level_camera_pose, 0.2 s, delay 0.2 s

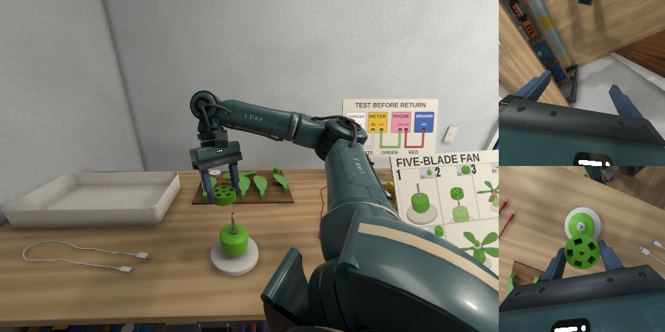R -63 259 411, 16 96 -22, -82 0 -58, 59. L -484 140 10, 0 100 0, -57 0 -82, 110. Base. Head -55 24. Camera 427, 0 41 91, 100 0 0
R484565353516596478418500442059 L379535253500600500443500418110 B500500500 E500500

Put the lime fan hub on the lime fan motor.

R488566347515597480418500442049 E501500
